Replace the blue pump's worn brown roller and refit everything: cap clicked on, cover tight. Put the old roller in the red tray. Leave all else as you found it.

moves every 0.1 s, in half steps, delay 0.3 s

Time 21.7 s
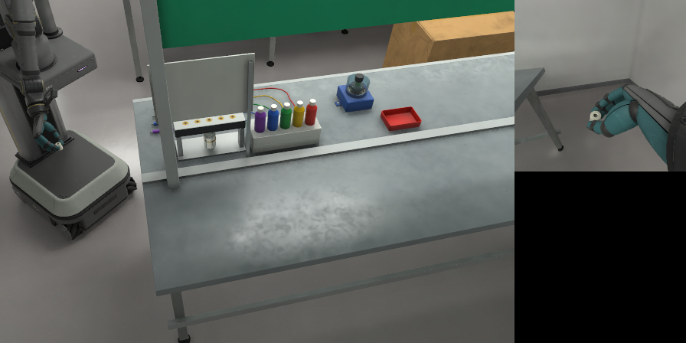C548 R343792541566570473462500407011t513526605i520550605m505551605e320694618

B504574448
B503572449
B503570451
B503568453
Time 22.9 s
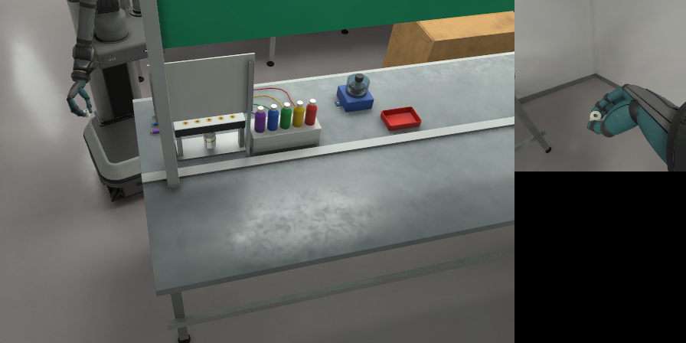C548 R356792583549570448427500431011t513526605i520550605m505551605e367694662

B501542470
B501539473
B501535475
B501532478
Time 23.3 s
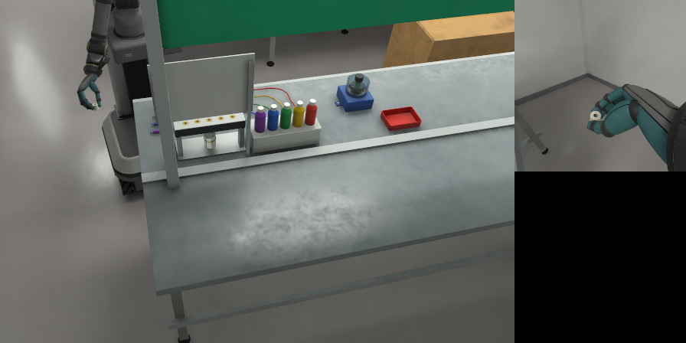C548 R362792591543570444421500439011t513526605i520550605m505551605e381694670

B501528481
B500523484
B500519486
B500515489
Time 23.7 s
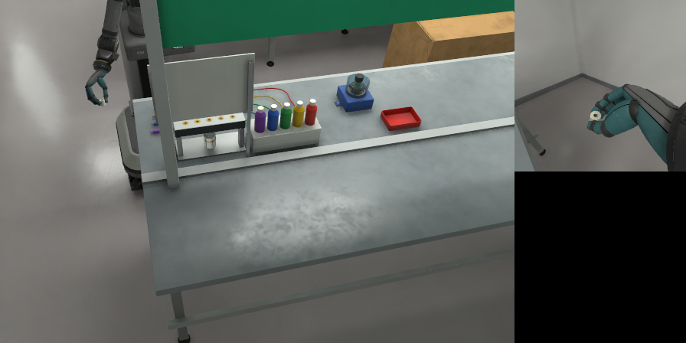C548 R367792597539570441417500445011t513526605i520550605m505551605e391694674

B500512492
B500508495
hold
hold
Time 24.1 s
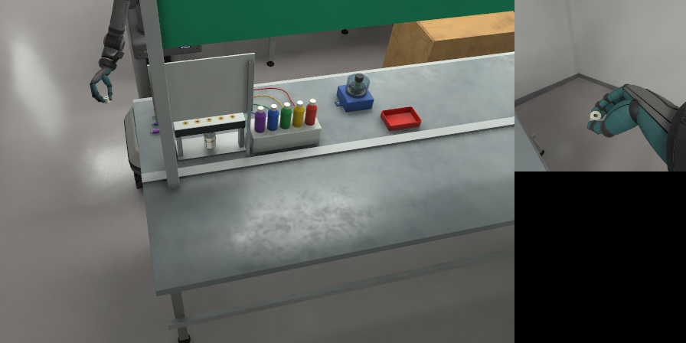C548 R370792601537570439414500448011t513526605i520550605m505551605e397694676

hold
B500501500
B501505500
B502511500
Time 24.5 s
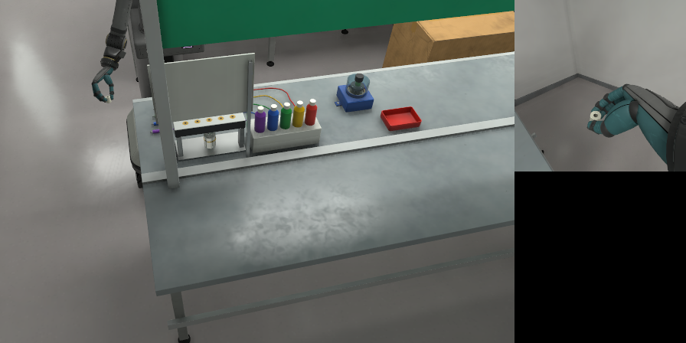C548 R370792601536570439414500449011t513526605i520550605m505551605e399694677

B503517499
B503523499
B504529499
B505534499
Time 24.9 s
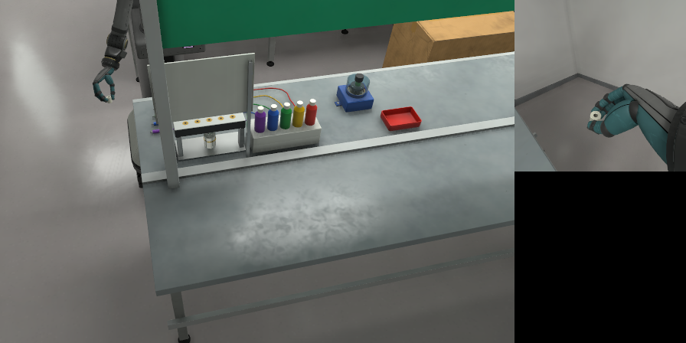C548 R372792601536570439414500449011t513526605i520550605m505551605e401694677

B506540499
B507545498
B508550498
B509554498
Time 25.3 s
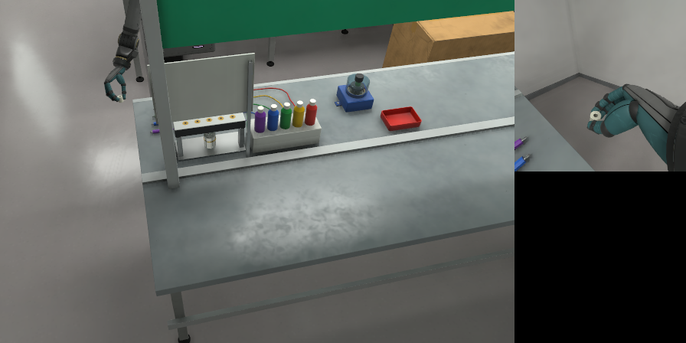C548 R383792603536570439414500450011t513526605i520550605m505551605e412694678

B509559498
B509563498
B510566498
B511569498
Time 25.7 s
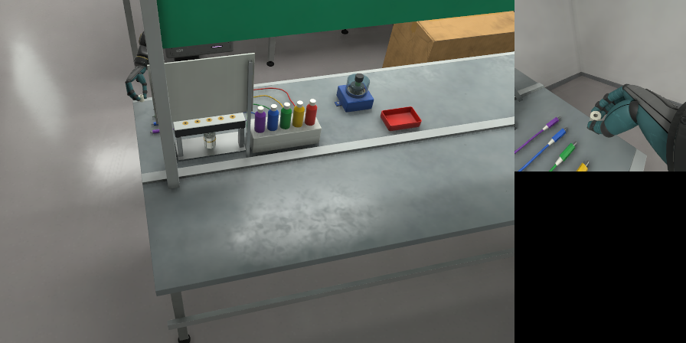C548 R403792605536570439413500450011t513526605i520550605m505551605e433694680

B511571497
B511573497
B511575497
B512576497
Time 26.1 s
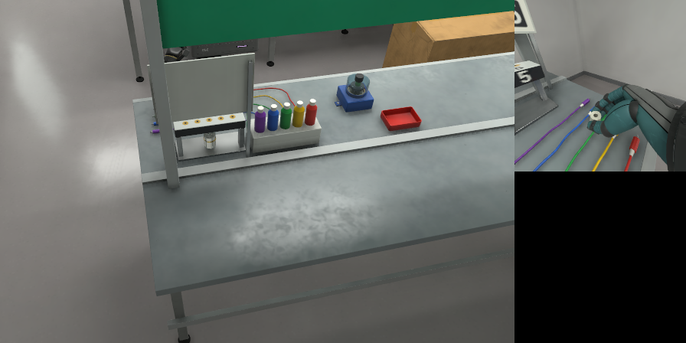C548 R430792607535570438413500450011t513526605i520550605m505551605e460694682

B512576497
B512576498
B511576498
Rt502511497i499494498 B511575498
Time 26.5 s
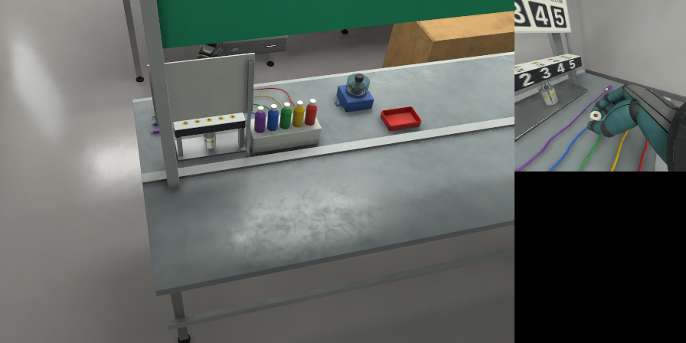C548 R460792610535570438413500451011t513526605i520550605m505551605e491694684

B511573497
B511571497
B511568497
B511565498
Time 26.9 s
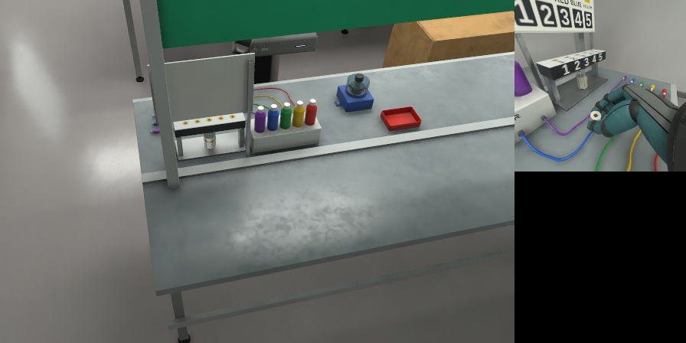C548 R491792612534570438412500452011t513526605i520550605m505551605e522694687

B510562498
B509559498
B508554498
B507549498
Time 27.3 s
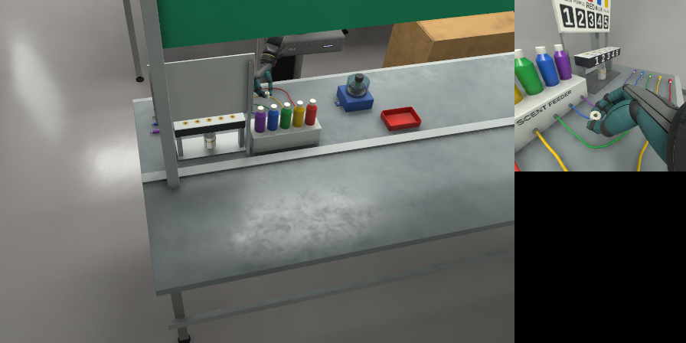C548 R520792614534570438412500453011t514526605i520550605m505551605e551694688

B507545499
Rt500512497 B506540499
B505534499
B504528499
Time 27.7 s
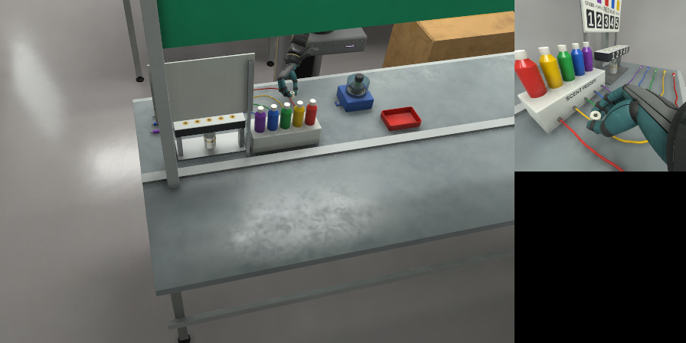C548 R542792616533571437412500453011t514526605i520550605m505551605e574694690

B504522499
B503517499
B502511500
hold
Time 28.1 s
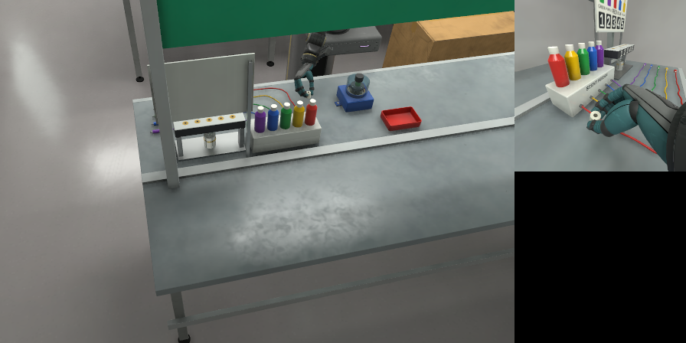C548 R557792617533571437412500453011t513526605i520550605m505551605e588694691

hold
hold
R495512509500502500500
R489526519500504500500
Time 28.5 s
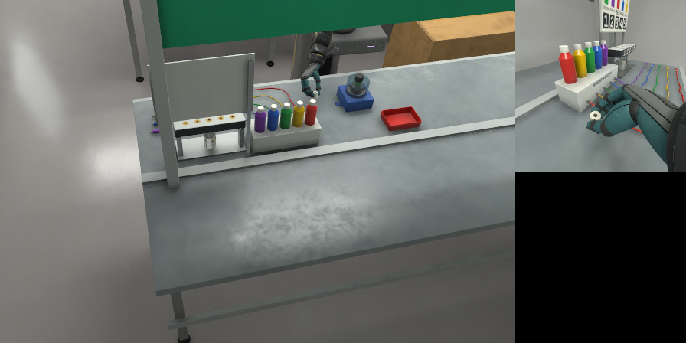C548 R562792617533571437412500453011t513526605i520550605m505551605e593694691

R481544531500506500500
R479556535500506500500
R484562528
R491560517
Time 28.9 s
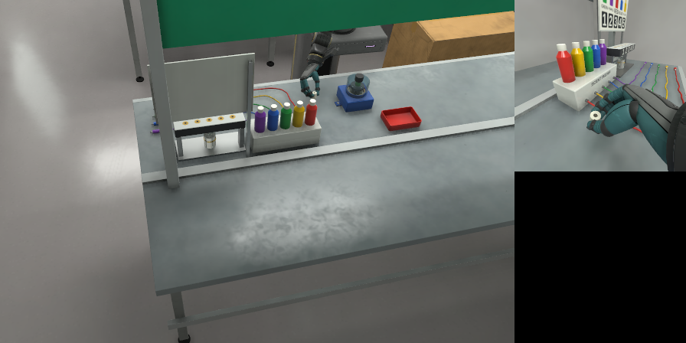C548 R561794618532570437411500454011t513526605i520550605m505551605e593694690

R495548507
R498530501
R500514500502502499500
hold
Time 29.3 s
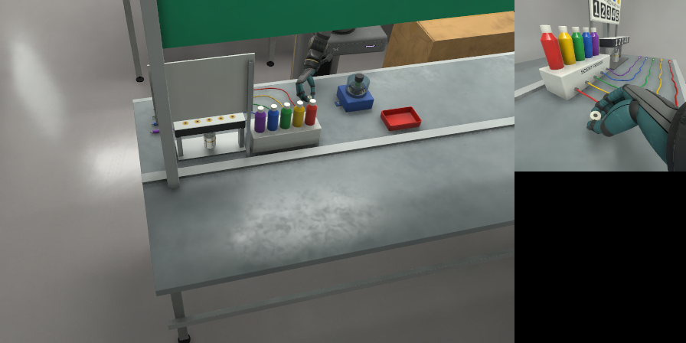C548 R558804623531570436410500457011t513526605i520550605m505551605e591701682

R500502500
R500502500501500502500t499512496
hold
Rt499513495i499493497m500494497
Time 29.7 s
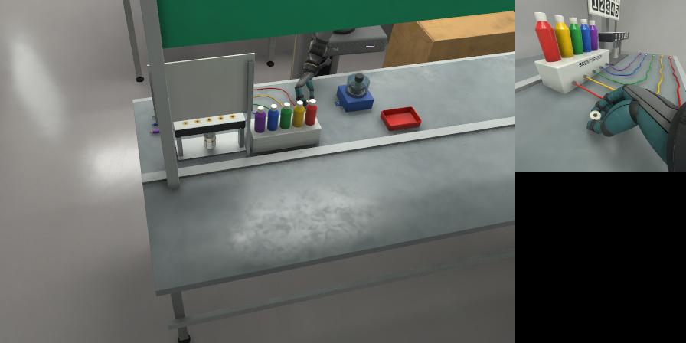C548 R558808623531570436410500457011t513526605i520550605m505551605e591704680

Rt500515495i499492497m500493497
Rt500512497i499494498m500494498
R500500500500502497500t500504499i499498499m499498499
Rt500499500i500501500m499501500
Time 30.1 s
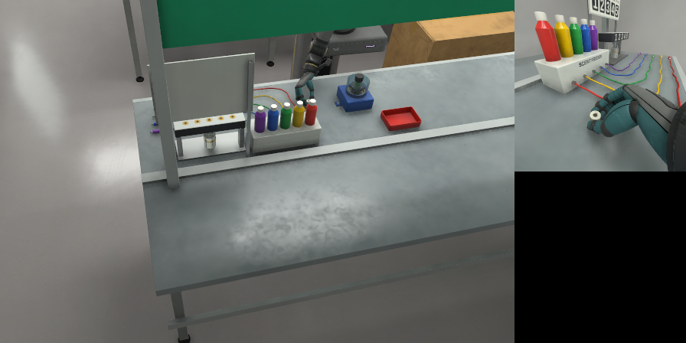C548 R558808623530571436410500457011t513526605i520550605m506550605e591704680

Rt500499500i500502500m500502500
R500500500498498501500t500499500i500502500m500502500
R499496498t500498500i500503500m500503500
R499492498t500495500i500506500m500506500
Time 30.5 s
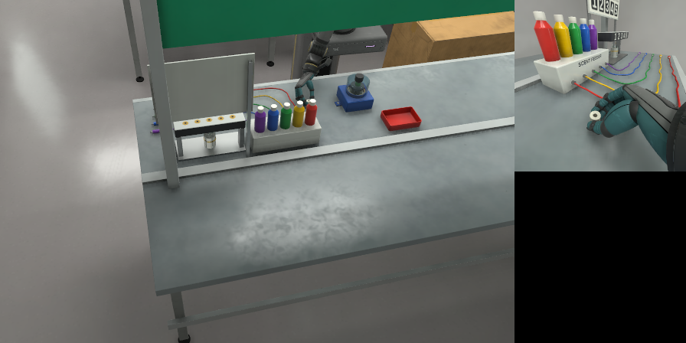C548 R558808623530571436409501458013t513525605i520550605m505551605e591703680

R499482498499502498500t500490499i500511500m500511500
R500472500498504497500t500487499i500515500m500514500
R500458500496506495500t500484500i500517500m500516500
R500446497495508494500t500489500
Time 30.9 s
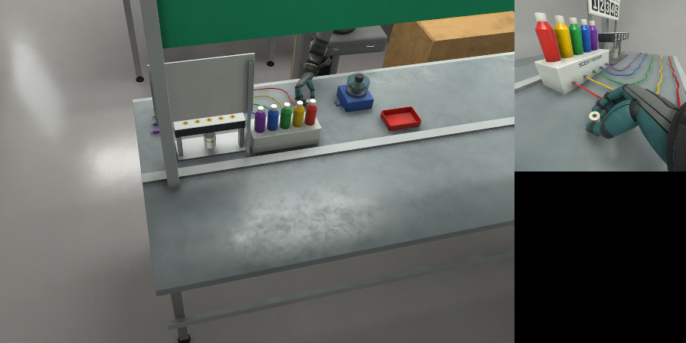C548 R558807623531570436410500457019t513522605i520554605m505555605e591703680

R502432496498510488500
R503424495502514483500
R508418494508516475500
R512418493512520470500
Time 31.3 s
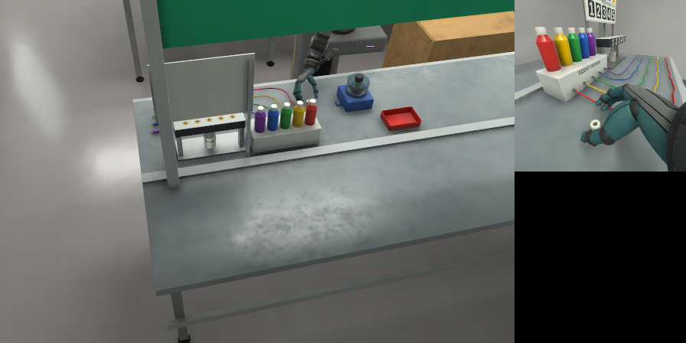C548 R557801623530568434408502460053t513506605i520573605m506572605e591698685

R518418491520524464500
R525422493526528459500
R535426495535530457500
R544434498542534459500
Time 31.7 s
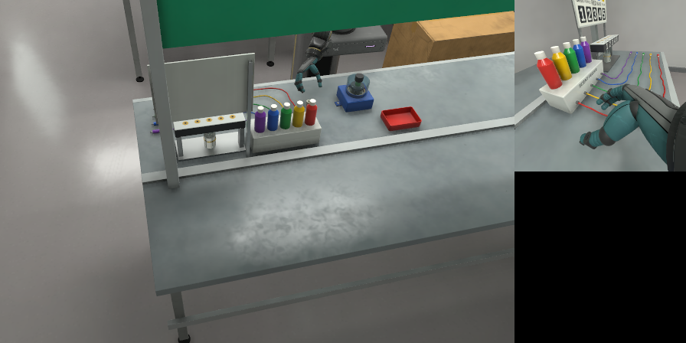C548 R559787622533566433406515469057t513504604i520574605m506574605e592689699

R560444501550538463500
R571454502555542469500
R579464506559546478500e513508472
R586476508564550487500
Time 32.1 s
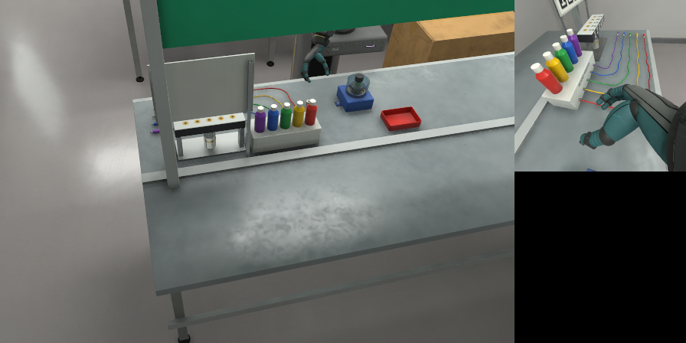C548 R564774622538569439410542491057t513504604i520574605m506574605e593683712

R590486510567554498500
R593496511567554508500
R590504513562548517500
R585510514553540522500
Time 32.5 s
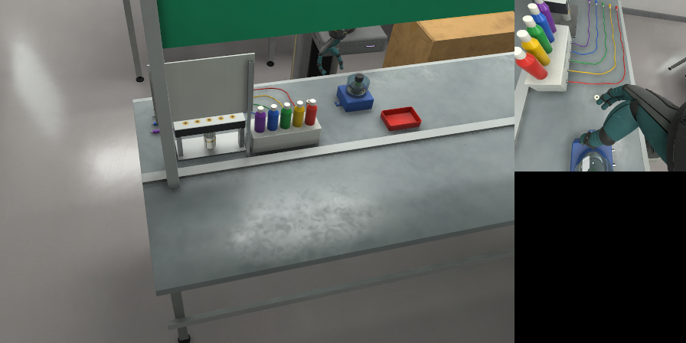C548 R577767623535582454420552531057t513504604i520574605m506574605e595684709

R577514513544532524500
R567516513537526524500
R554516510530522522500
R543512509523516520500
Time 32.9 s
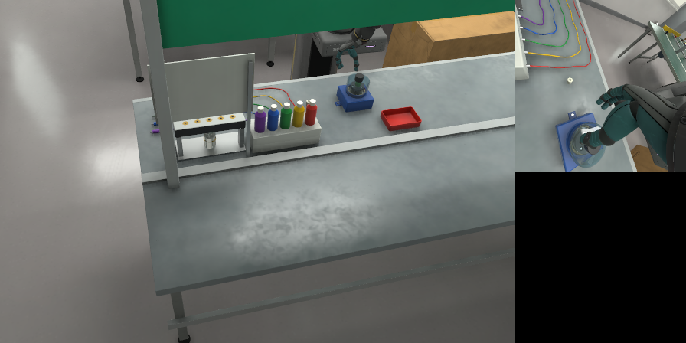C548 R592767626518596479433527569057t513504604i520574605m506574605e602691694

R525508506514510514500
hold
hold
hold
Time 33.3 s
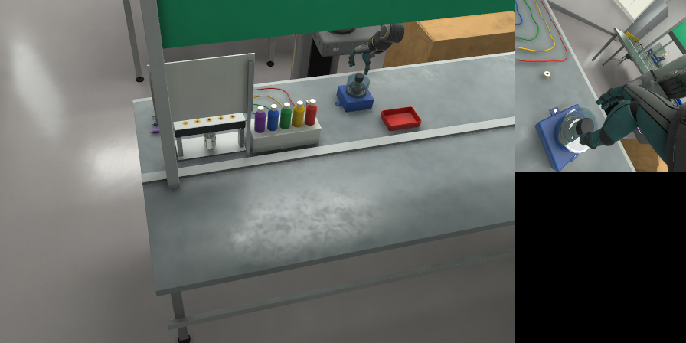C548 R602770629503600497442504581057t513504604i520574605m506574605e609700685

R500520500t500504500i500496500m500497500
R501538502500500497500t500506500i500494500m500495500
R502554503t500506500m500495500
R501552502t500505500i500495500m500495500
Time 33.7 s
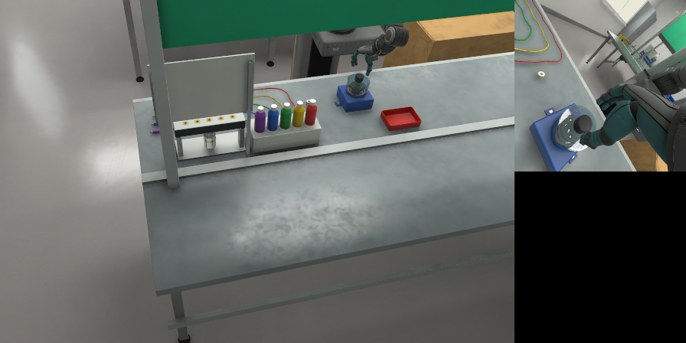C548 R604770629499600500443500582057t513504604i520574605m506574605e610702683

R501536502t500505500i500495500m500495500
Ri500495500m500495500
Rt500504500i500495500m500495500
Rt500504500i500495500m500495500
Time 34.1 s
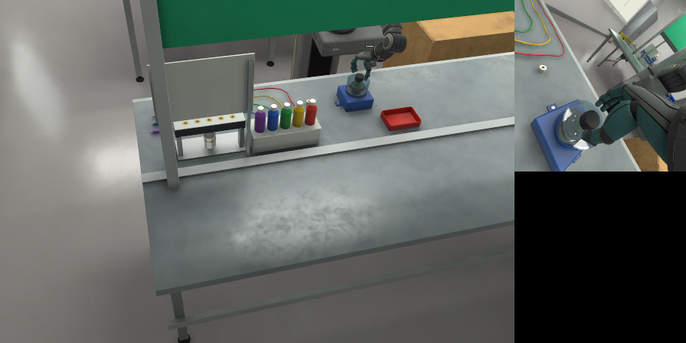C548 R604778630500600500443500582045t513510604i520568605m505569605e611704682

Rt500504500i500495500m500495500
Rt499504500i500495500m500495500
Rt499504500i500495500m500495500
Rt500504500i499500500m500498500
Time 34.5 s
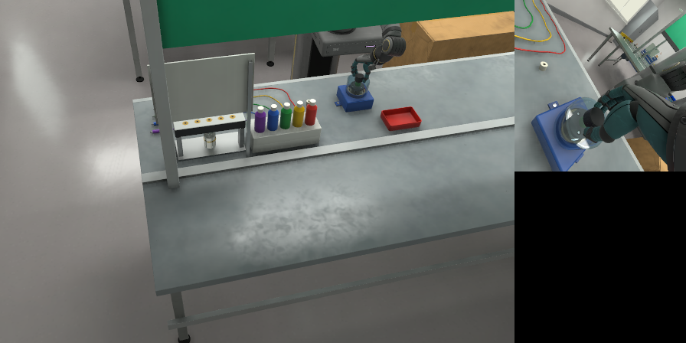C548 R604780630500600500443500582034t513515604i520562605m505562605e611704681

R499500498t500501500i499499500
Rt501509498i499494499m500495498
Rt502518495i499489497m500491496
R499500498500496500500t502523492i499487496m499488495
R499498498500476500500t502522493
R499498498500450500500t502523492i498487496m500488496
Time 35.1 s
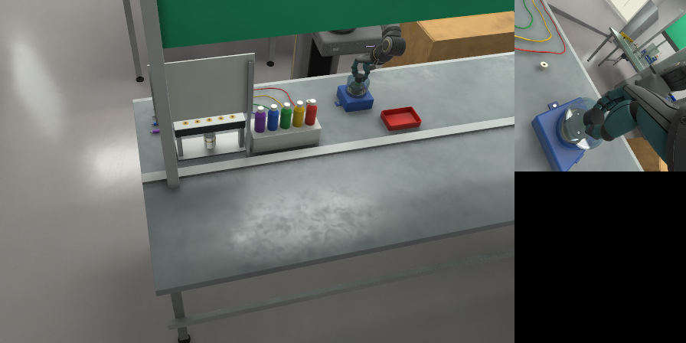C548 R604780630501600500443500582026t513520604i520558606m505558605e611704681

R497498500500416500500
R497498500498388501500t499522492
R498498497498370501500
R498498497500364500500t493523492i499486496m500491496
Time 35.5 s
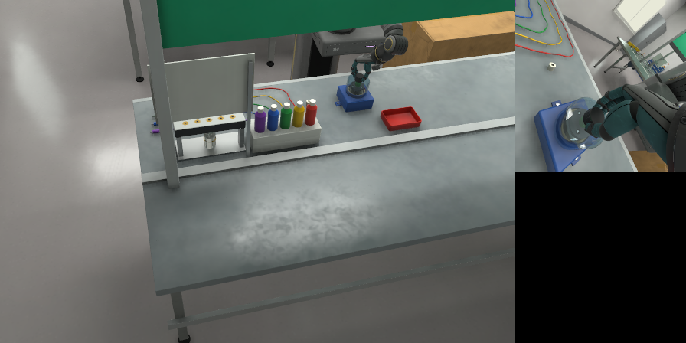C548 R604780630501600500430500571024t516521604i520558605m505557605e612703683

R499498496500362500500
R500498497500364500500
R500498500500364500500t501523493i498488497m500489496
R500498500500366500500
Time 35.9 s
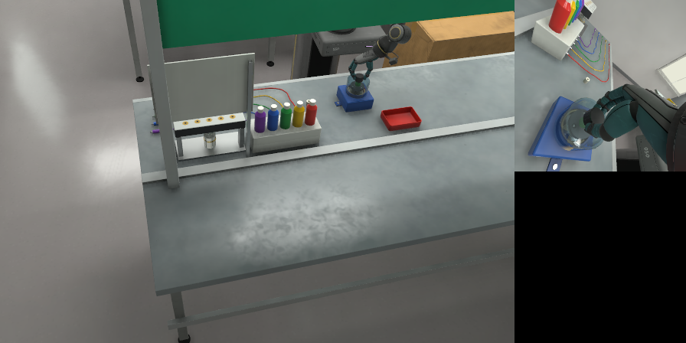C548 R604780630500600500400500504024t513520604i520557605m505557605e611694694

R498498501500366500500
R500498503499372498500t504523493m500488496
R500498503499398498500
R500500500499430498500
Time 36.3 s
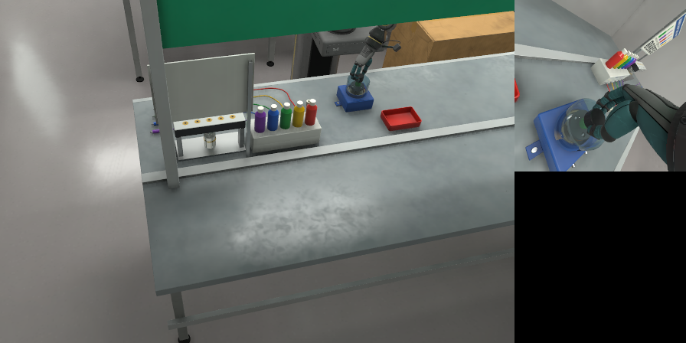C548 R604780629500600500429500429024t510520604i520556605m505558605e605685708

R500500500500454500500
R500500500502462499500
R500500500502464499500
R500500500500464500500
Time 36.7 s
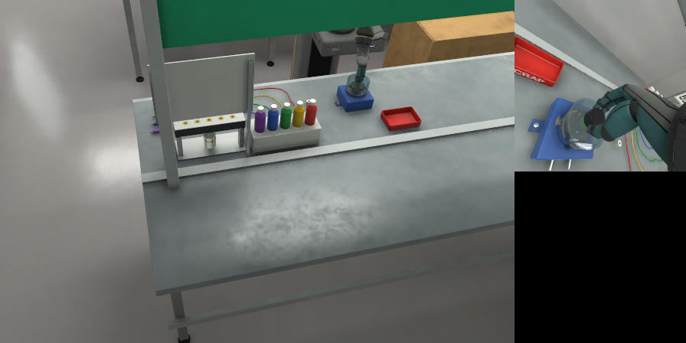C548 R604780630500600500480500402024t511521604i520557606m505558605e599683715

R500500500500464500500t505522492
R500500500500462500500
R500500500500458500500
R500500500500452500500
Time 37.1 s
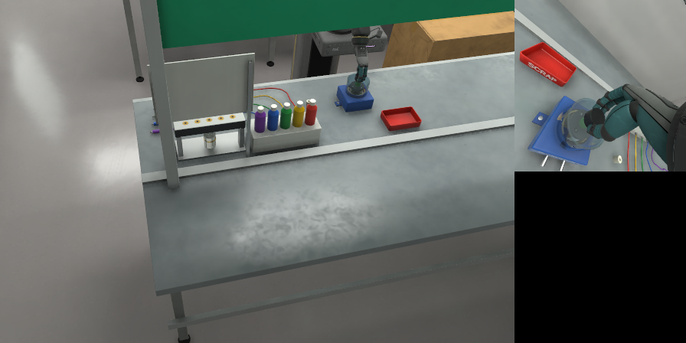C548 R604780630500600500502500400024t511521604i520557606m505558605e596682716

R502500499500450500500e449508487
R502500499502450499500
R502498499500444497500
R503498500502418499500
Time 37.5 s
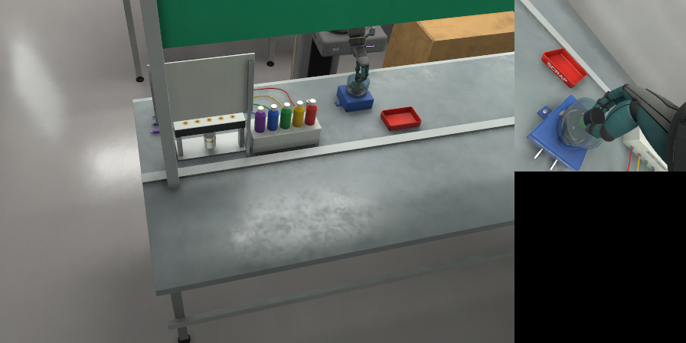C548 R604780630499600500527500404024t513521604i520558606m505558605e591683715

R503498500502392499500
R502498499500374500500
R500498500500366500500
R500500500500364500500
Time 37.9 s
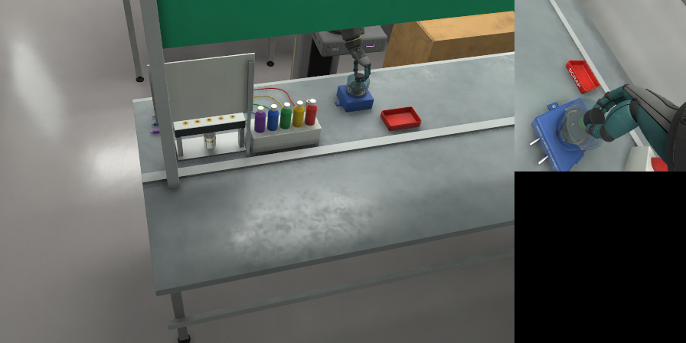C548 R604780630500600500562500422024t513520604i520557606m505557605e581685711

R500500500500364500500
R498500501500366500500
R498500501501366502500
R500500500501366502500t501524492
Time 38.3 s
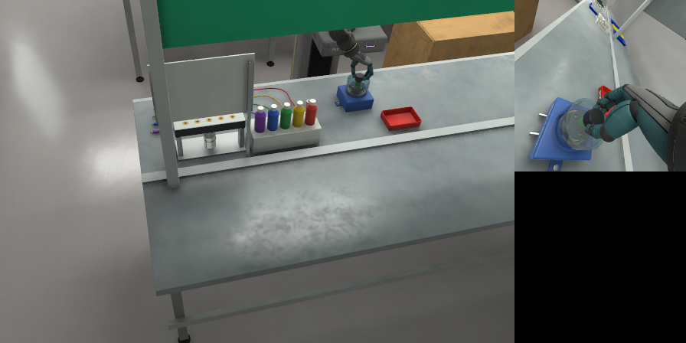C548 R604780630501600499600499490024t513520604i520556605m505556605e567695700

R500500500501376502500
R500500500501416502500
R500500500500458503500
hold
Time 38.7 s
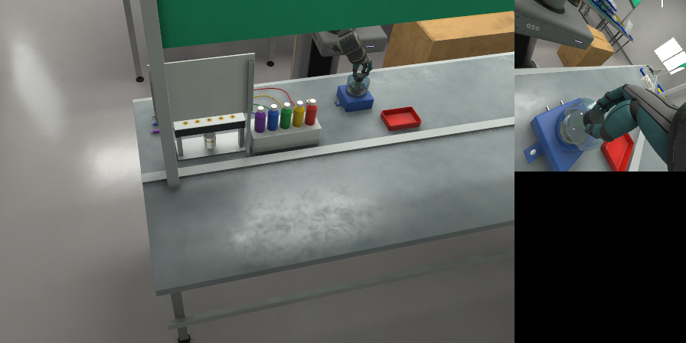C548 R604780630501600500576499565024t513520604i520556605m505557605e567708684

hold
Rt501523493m499490496
R500500500500502500500t500511498i499495499m500495499
R500500500500504500500t500499500i500501500m501500500
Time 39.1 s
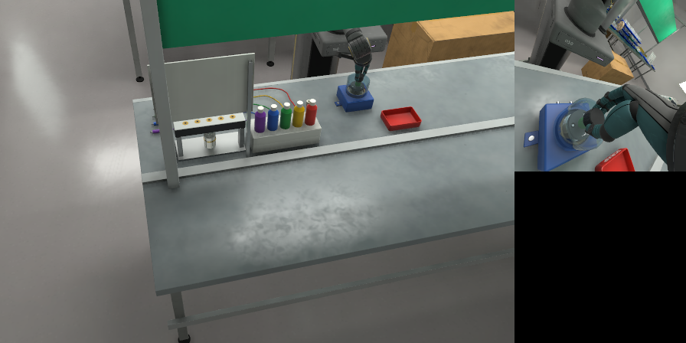C548 R604780630501600500555500584024t513520604i520556605m505557605e571713678

R500500500500506500500m501501500
R499500498500510500500t500499500i500502500m500502500
R499500498500524500500t500499500i500502500m500502500
R499500498500542500500t500497500i500503500m500503500
R500500500500574500500t500493500i500510500m500509500
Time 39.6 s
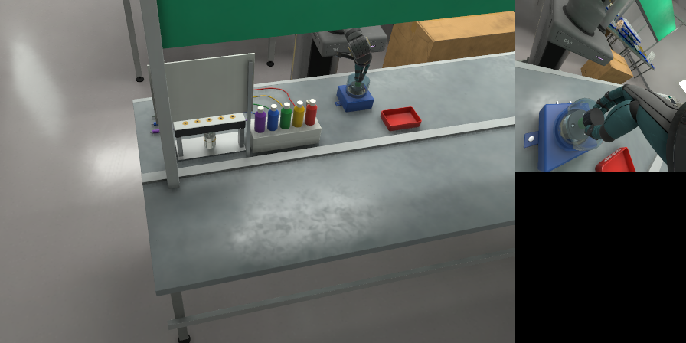C548 R604780630501600500557500582027t513518604i520558606m506558605e571713679

R498498501500604500500t500494500i499508500m500508500
R498498501500622500500m500505500
R498498501502630499500t500499500i500501500
R499498498502630499500
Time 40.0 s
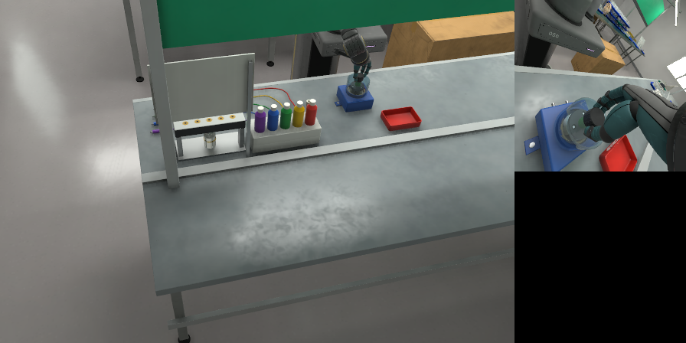C548 R604780630500600500574500567035t513515604i520563606m506563605e568710682

R499498498500632500500
R499500498500632500500
R498500501500632500500
R498502501500630500500
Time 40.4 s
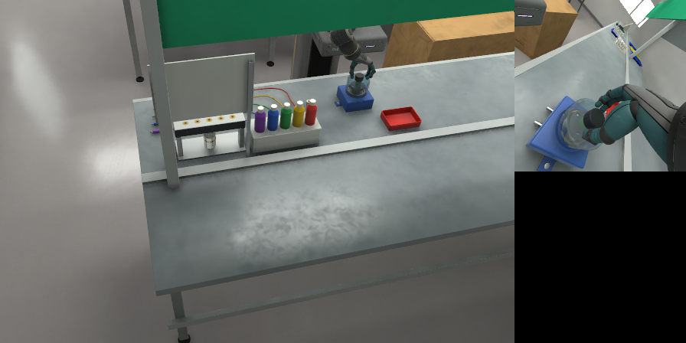C548 R604780630500600500600500499044t513511604i520568606m506567605e566698696

R498502501500624500500
R497502500498600501500
R499498498498570501500
R499498498498548501500
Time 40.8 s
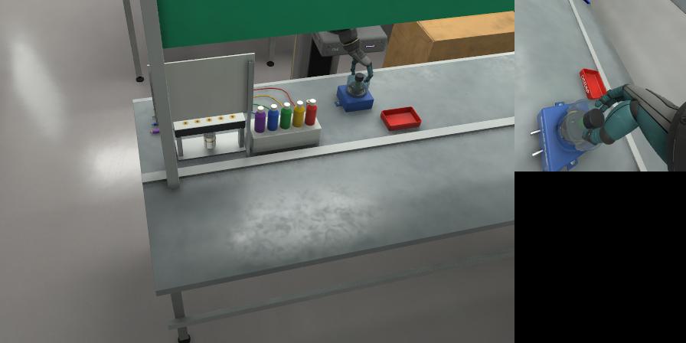C548 R604780630500600501569500428044t513511604i520568606m506567605e577687709

R500498500500538500500
R500500500500538500500
R502498499500538500500
R502498499500540500500
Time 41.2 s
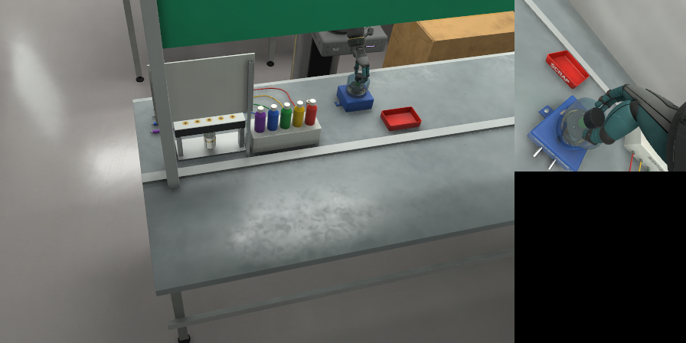C548 R604780630500600500525500403044t513511604i520568606m506567605e590683714

R503498500500542500500
R500498500500544500500
R498498497500548500500
R496498495498548501500
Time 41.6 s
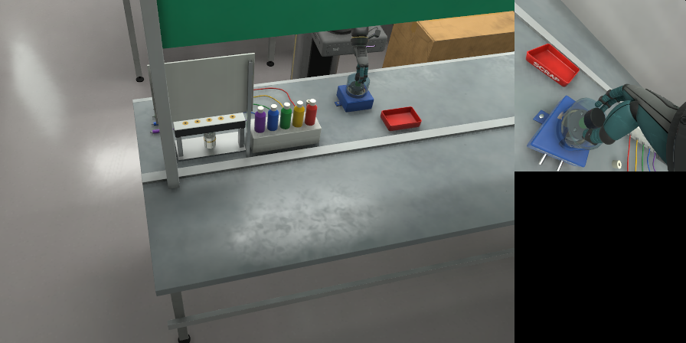C548 R604780630500600501503501400044t513511604i520568606m506567605e596683715

R498498497498550501500
R500498497498568501500
R500498497500594500500e538512467
R502500499500618500500
